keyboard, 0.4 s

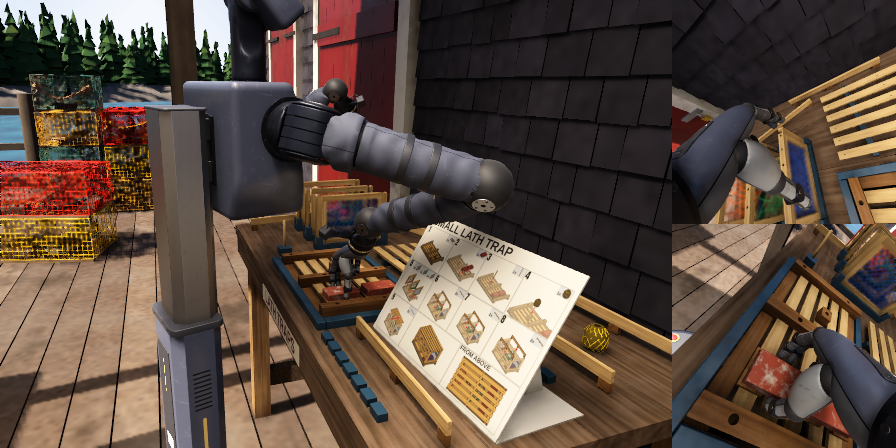R 21 500 1168, -6 100 -7, -35 5 94, 58, tips 14 10 124, 24 83 125, 7 83 125, -10 42 58, -22 40 53. L 94 213 1559, 0 100 0, -83 0 -56, 96, tips 15 12 123, 23 -106 124, 6 -106 125, -10 -40 67, -22 -39 59. Base. Camera 545, 0 27 96, 100 -2 0

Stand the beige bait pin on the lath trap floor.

R> r9 thumb 0 1 0 middle -1 0 0 ring 0 -2 4 little 0 1 3 L> a8 f3 s1 e2 x8 thumb 0 -10 1 index 1 13 1 middle 0 10 0
